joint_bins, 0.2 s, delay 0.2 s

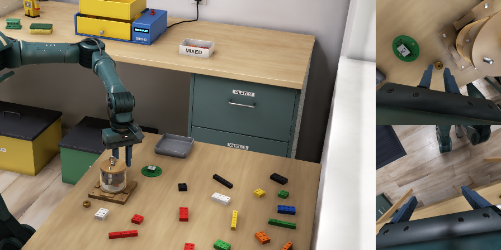R joints 97 64 -83 129 -79 98 -115, 341 -239 165, 0 0 -100, 0 100 0, 110. L joints 86 47 -96 90 -93 82 6, 505 254 36, 0 0 -100, -61 -79 0, 27. Torso joints 281. Base. Camera 1274 -1007 946, -36 81 -46, 90 43 5

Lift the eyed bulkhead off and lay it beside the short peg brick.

129 128 129 127 130 129 128 255 147 116 127 122 142 139 175 43 125 128 128 128
